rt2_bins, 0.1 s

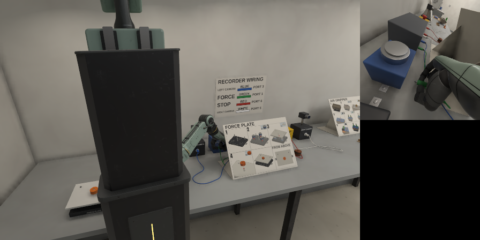R 345 -514 875, 20 5 -98, -21 -97 -9, 1, tips 21 42 128, 25 69 132, 8 55 74, -14 52 66. Base. Camera -604 28 1480, 90 -27 -34, -30 -95 -3

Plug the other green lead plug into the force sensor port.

0 126 137 127 127 126 142 255 127 129 128 128 128 128 128 128 128 128 128 128 128 128 128
